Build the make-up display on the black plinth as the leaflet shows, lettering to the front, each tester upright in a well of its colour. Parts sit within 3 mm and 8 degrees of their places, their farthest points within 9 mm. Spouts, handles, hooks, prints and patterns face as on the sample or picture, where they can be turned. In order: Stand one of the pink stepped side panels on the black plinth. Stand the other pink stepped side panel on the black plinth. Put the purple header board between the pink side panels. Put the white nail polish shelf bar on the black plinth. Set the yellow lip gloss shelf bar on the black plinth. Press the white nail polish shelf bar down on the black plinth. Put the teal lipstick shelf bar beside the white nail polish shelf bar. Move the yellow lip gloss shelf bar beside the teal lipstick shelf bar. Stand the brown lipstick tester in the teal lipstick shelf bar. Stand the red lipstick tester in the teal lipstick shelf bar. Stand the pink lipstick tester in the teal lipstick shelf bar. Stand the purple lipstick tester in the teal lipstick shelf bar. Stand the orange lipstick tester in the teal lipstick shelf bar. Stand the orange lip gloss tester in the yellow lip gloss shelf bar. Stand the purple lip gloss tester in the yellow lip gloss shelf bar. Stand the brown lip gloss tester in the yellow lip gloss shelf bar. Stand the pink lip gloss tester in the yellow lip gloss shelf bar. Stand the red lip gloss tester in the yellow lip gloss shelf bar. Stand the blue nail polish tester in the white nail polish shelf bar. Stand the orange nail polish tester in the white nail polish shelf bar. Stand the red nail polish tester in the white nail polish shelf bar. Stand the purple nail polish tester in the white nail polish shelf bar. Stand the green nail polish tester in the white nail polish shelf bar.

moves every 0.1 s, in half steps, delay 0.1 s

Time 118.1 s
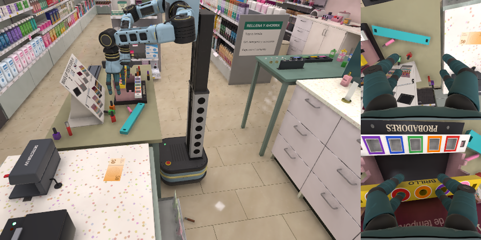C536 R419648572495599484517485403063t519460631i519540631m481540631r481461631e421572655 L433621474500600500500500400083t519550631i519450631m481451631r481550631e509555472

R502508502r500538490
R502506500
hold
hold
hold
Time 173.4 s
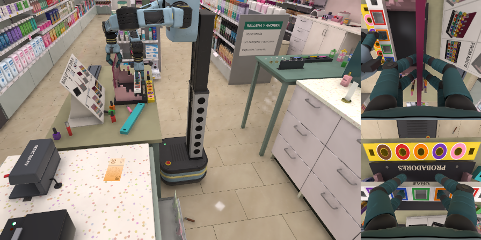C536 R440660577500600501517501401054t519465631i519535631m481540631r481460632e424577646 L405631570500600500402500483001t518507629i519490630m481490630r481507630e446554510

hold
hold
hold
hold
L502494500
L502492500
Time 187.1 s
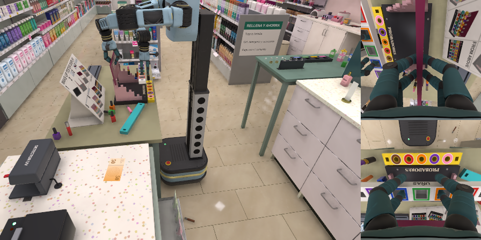C536 R449644578495600501517502401054t519465631i519535631m481541632r481461631e422570645 L403627571510599502402510483001t518507629i519490630m481490630r481507630e445555513

L516512497497500516500
L512508500496500512500
L508508502
L504508504
hold
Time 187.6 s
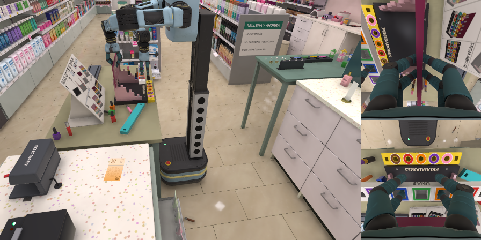C536 R448644578496600501517502401054t519465631i519535631m481541632r481461631e422570645 L405630570501600501402501482001t518507629i519490630m481490630r481507630e447554510

hold
hold
hold
hold
L504502500
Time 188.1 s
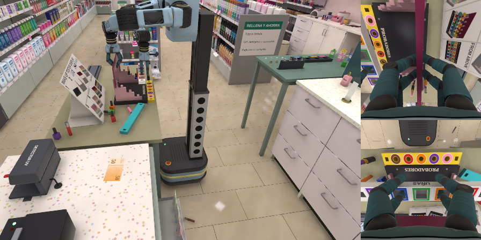C536 R449644578496600501517502401054t519465631i519535631m481541632r481461631e422570645 L405631570500600500402500483001t518507629i519490630m481490630r481507630e446555510

L504508500
L504512500
L504518500
L502522500
L502526500
hold
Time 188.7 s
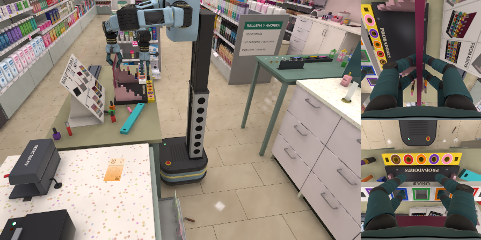C536 R449644578495600501517502401054t519465631i519535631m481541632r481461631e422570645 L405632570500600500402500483001t518507629i519490630m481490630r481507630e446555510

hold
hold
L502518500
L502512500
L502504500
L502498500
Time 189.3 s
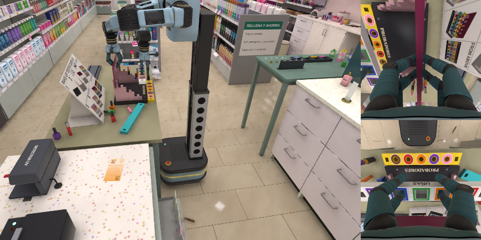C536 R449644578495600501517502401054t519465631i519535631m481541632r481461631e422570645 L405632570500600500402500483001t518507629i519490630m481490630r481507630e446555510

L504492500
L504486500
hold
L504488502
hold
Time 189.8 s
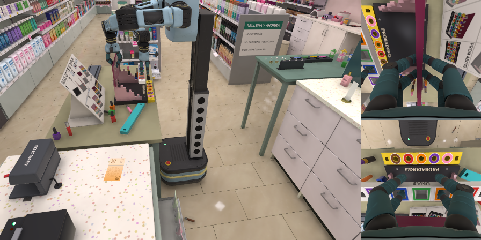C536 R448644578496600501516502401054t519465631i519535631m481541632r481461631e422570645 L405630570501600500402501483001t518507629i519490630m481490630r481507630e446554510

hold
hold
hold
L502500500
L504504500
L504508500
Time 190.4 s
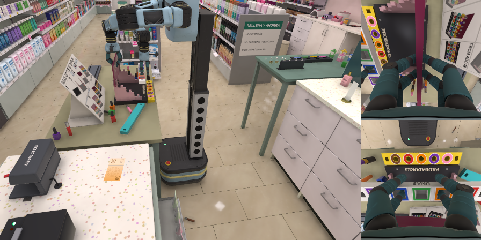C536 R449644578496600501517502401054t519465631i519535631m481541632r481461631e422570645 L405630570501600499402500483001t518507629i519490630m481490630r481507630e446554510

L504510502
L502506502
L502500502
hold
hold
R492516500 L502498502t500485492i500524486m500524486r500477486
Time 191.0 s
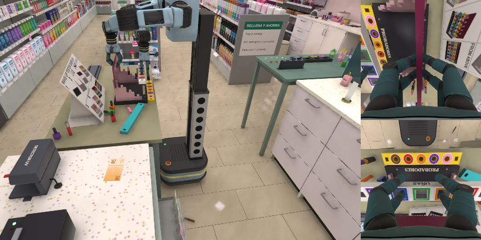C536 R449644578496600501517502401054t519465631i519535631m481541632r481461631e422570645 L405631570500600500402500483001t518507629i519490630m481490630r481507630e447555510

R484536501 Lt500501500i500501500m500501500r500501500
R468564499498500500500 Lt500502500i500498500m500498500r500502500
R460582497 Lt500504500i500496500m500496500r500504500
R462580497 L502498502t500508500i500492500m500492500r500510500
R472568499498500502500 L502496502t500510501i500491500m500490500r500511500
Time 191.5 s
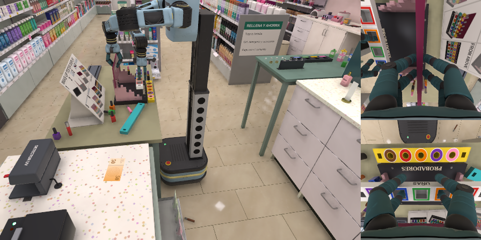C536 R443654577496600501516502401054t519465631i519535631m481541632r481461631e423574645 L405631570500600500402500483008t518511630i519487631m481487630r481511630e446555510

R486542500 L502480502i500494500m500494500r500508500
L504462502t500507501i500494500m500495500r500507500
L504438502t500516500i500484500m500485500r500516500
L504422496t500515500
L511418474498504500500t500511500
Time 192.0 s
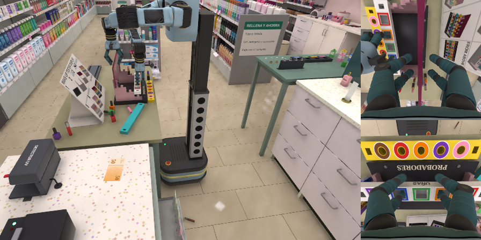C536 R440662577495600500516501401054t519465631i519535631m481541632r481461631e424578645 L405625570500600500402500483038t518528631i519473631m481473631r481526631e447552509

L520426447496506500500r500506500
L531442415496508500500
R502498500 L540460391494510498500e561474422
L548478376494512496500
L550490370494512496500
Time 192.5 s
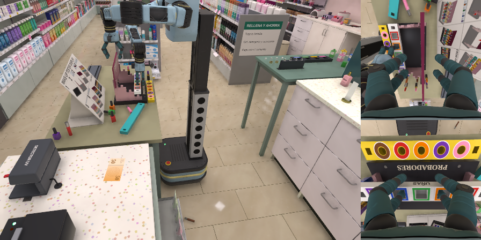C536 R440662577495600500516501401054t519465631i519535631m481541632r481461631e424578645 L409612556500600498401499487053t518535631i519465631m481465631r481535631e454546499

L550500370494512496500
L548510370492512496500
L548520372492512498500
L548528372492512498500
L548536374492510496500
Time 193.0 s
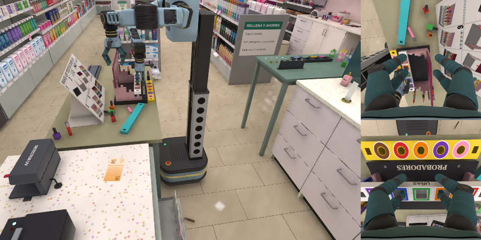C536 R440662577495600500516501401054t519465631i519535631m481541632r481461631e424578645 L419613529501600494400500496053t518535631i519465631m481465631r481535631e472546483

L548544376492510496500e585520463
L546552380492510496500e581520469
L544558384492512498500
L542562392492512498500
L539564403494510498500
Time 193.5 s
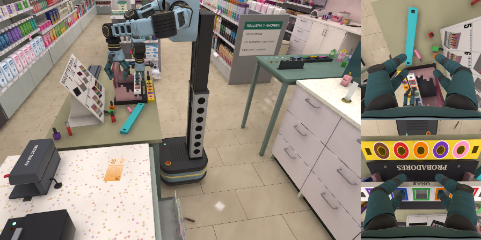C536 R440662577495600500516501401054t519465631i519535631m481541632r481461631e424578645 L427623504502599489400502503053t518535631i519465631m481465631r481535631e490551474

L529558427494508498500
L520550451496506498500
L511532476496504498500
hold
hold
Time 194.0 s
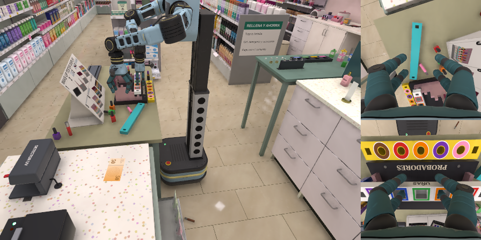C536 R440662577495600500516501401054t519465631i519535631m481541632r481461631e424578645 L432633491503599487400504508053t518535631i519465631m481465631r481535631e498555473

hold
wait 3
L502498504
L502498506
hold
hold
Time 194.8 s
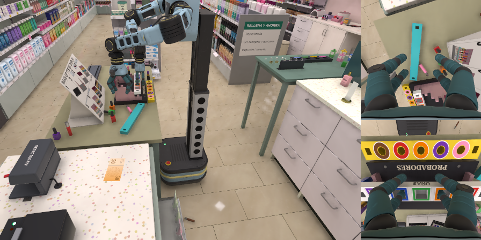C536 R440662577495600500516501401054t519465631i519535631m481541632r481461631e424578645 L432634491503599486400504508053t518535631i519465631m481465631r481535631e498555473

hold
R504504502498500500500 L506508500502500500500t500501500i500499500m500499500r500501500
R504510502 L510522498504502502500
R504514502 L518550493506504502500
R504514500 L522576491510506502500t500501500
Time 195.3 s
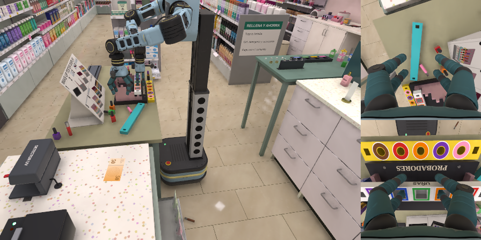C536 R441663577495600500516501401054t519465631i519535631m481541632r481461631e424578645 L433636491502599488400504509055t518535631i519464631m481465631r481535631e498555473

R504512502 L528600487512508502500
R502512502 L530612487514508504500
R502512502 L530614487512508504500
R502512502 L528606489512508504500e478520505
R502512504 L520584491510506504500
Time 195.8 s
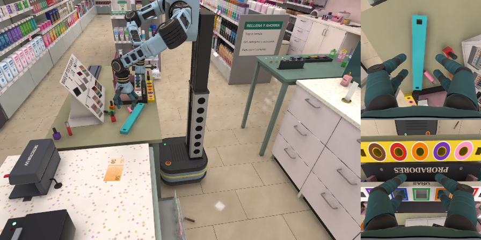C536 R441666577495600500516500401054t519465631i519535631m481541632r481461631e425580645 L437657488501600496401502514055t518536631i519464631m481465631r481536631e499559473

R502512504 L514560494
R502512502 L510534498504504502500
R502510502 L506516502
R502502502
R502498502
